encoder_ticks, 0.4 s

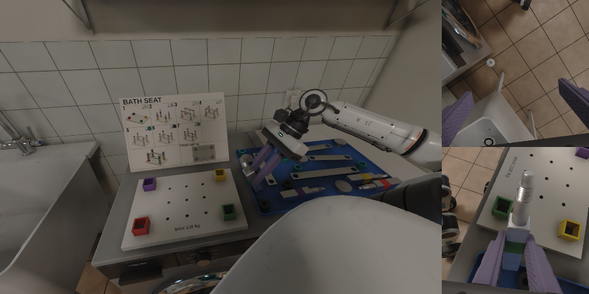R joints 117 115 -111 119 -70 80 -60, 315 -394 131, 25 49 -84, 91 -42 2, 27. L joints 117 52 -90 107 -67 105 -93, 400 240 286, 0 0 -100, -48 88 0, 128. Torso joints 388. Base. Head -46 37. Camera 131 -62 521, 56 -57 -60, -72 -70 0
3382,3352,784,3402,1251,2964,1369,27,3381,2643,1027,3267,1286,3247,989,128,388,0,0,2048,1527,2470

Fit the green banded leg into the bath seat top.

3418,3455,717,3463,1321,2849,1371,0,3382,2643,1028,3267,1286,3248,989,128,388,0,0,2048,1527,2470
